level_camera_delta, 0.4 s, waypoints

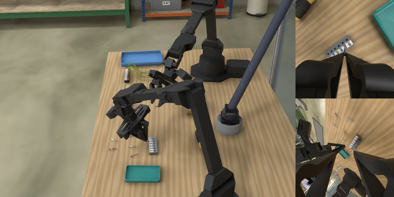R 12 785 1217, -38 71 -60, 66 66 36, 36. L -38 874 1113, 35 93 7, -56 28 -78, 4. Camera 930, -2 53 85, 100 3 0

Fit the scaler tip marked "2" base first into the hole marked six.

R484500472501500499499 L497492502496474484496
